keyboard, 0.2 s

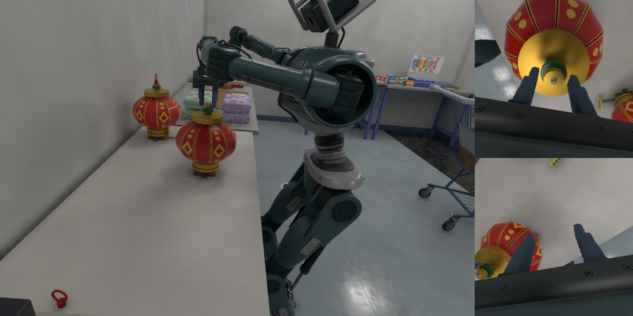R -59 213 1320, -31 95 0, 45 15 88, 60. L -94 265 1070, 0 100 1, -90 0 43, 45. Base. Camera 1319, 3 41 91, 100 -8 0

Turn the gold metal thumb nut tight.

L> f1 w1 q5
